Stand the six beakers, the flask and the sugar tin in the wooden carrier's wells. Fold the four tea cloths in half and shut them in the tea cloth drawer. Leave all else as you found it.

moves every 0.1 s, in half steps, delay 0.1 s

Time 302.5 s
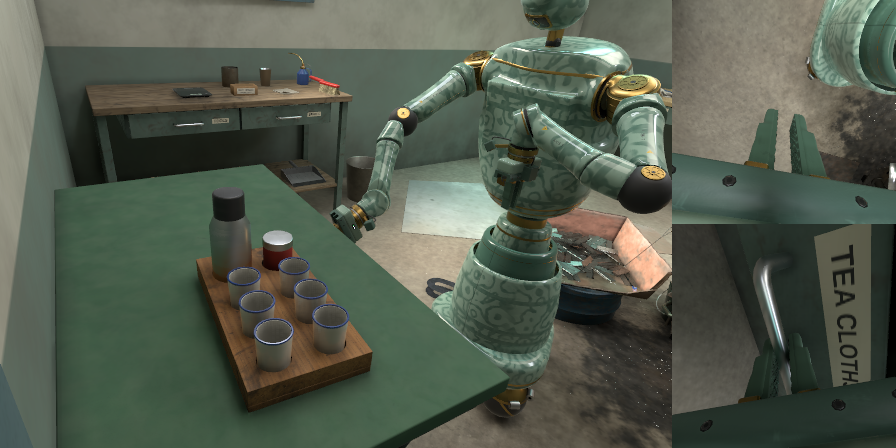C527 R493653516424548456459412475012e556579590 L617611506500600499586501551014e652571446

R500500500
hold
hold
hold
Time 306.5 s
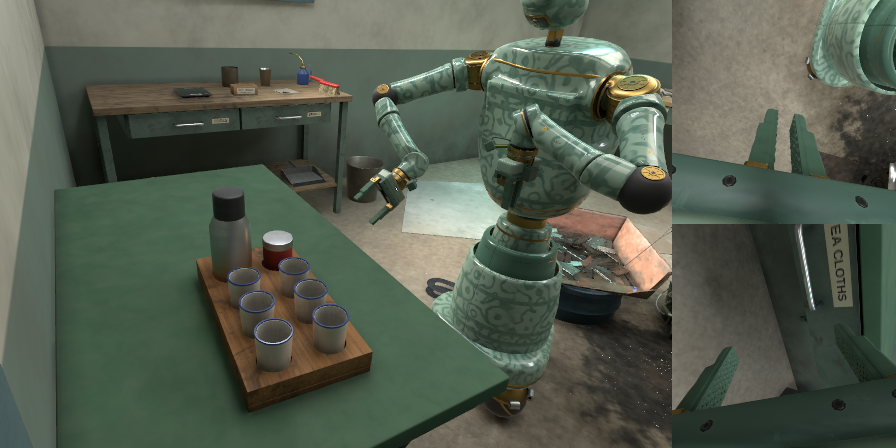C527 R527639548429558459449418473097e545569627 L617611506500600499586501551014e653571446

R537488540e504496533
R523494525501500496500
R511498512
hold
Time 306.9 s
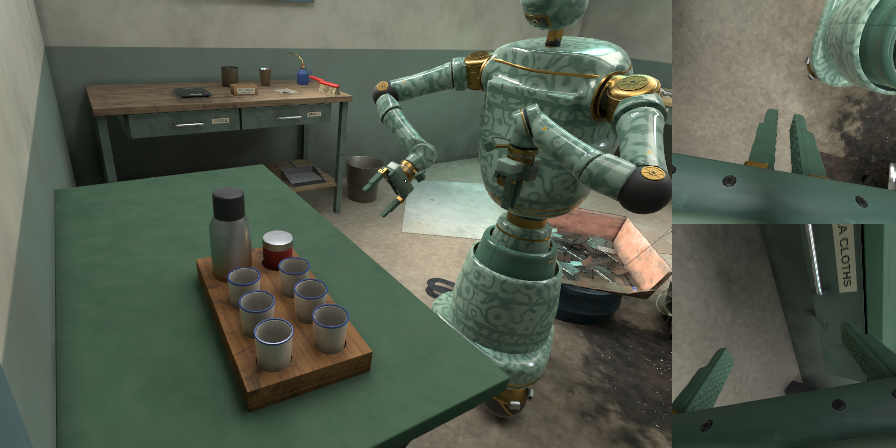C527 R535636557431561461446421471109e546567635 L617611506500600499586501551014e653571446

hold
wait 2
L500498500500500500540
L500500500500500500540
L502500501500500500540
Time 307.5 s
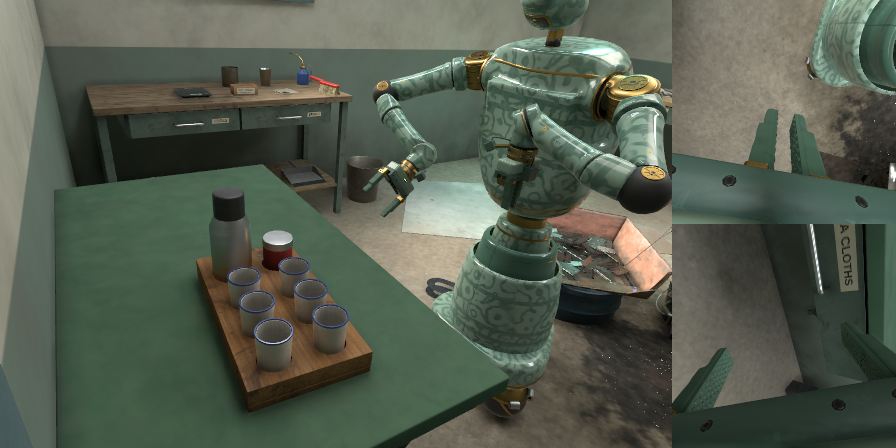C527 R535636557431561461446421471109e546567636 L617611506500600499586501551014e652571446

L502500501500500500540
L500498500500500500540
L500498500500500500526
hold
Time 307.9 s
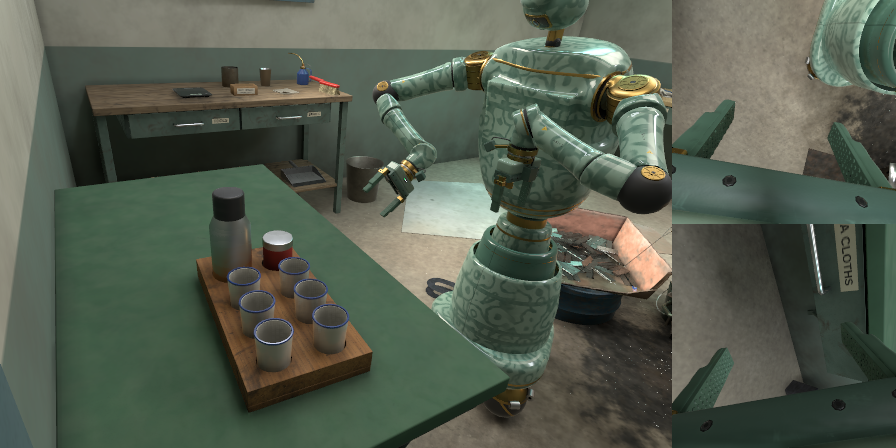C527 R535636557431561461446421471109e546567635 L617611506500600499586501551094e653571446

hold
hold
hold
hold
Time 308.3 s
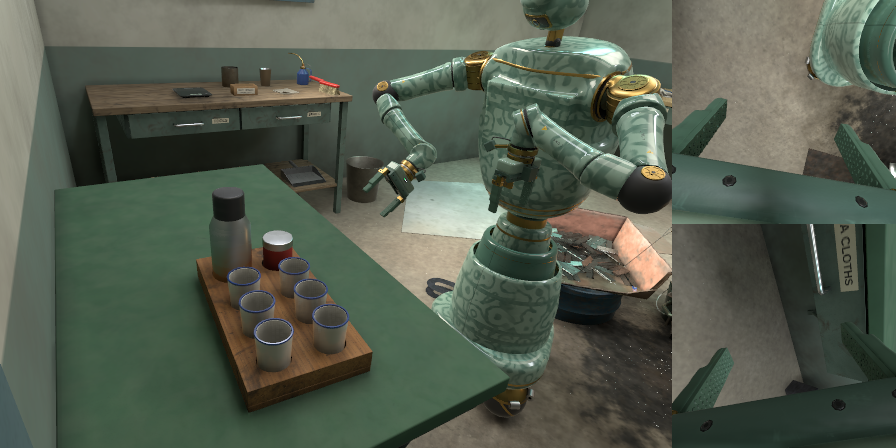C527 R535636557431561461446421471109e546567635 L617611506500600499586501551109e652571446

hold
hold
hold
hold
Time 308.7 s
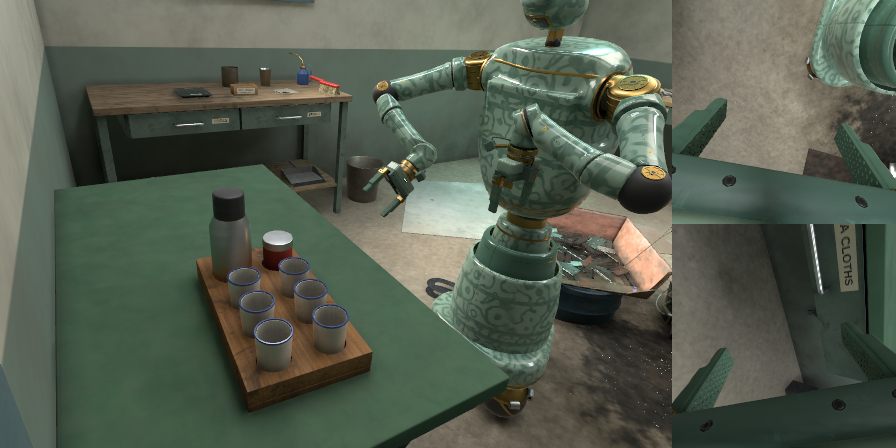C527 R535636557431561461446421471109e546567635 L617611506500600499586501551109e652571446

done
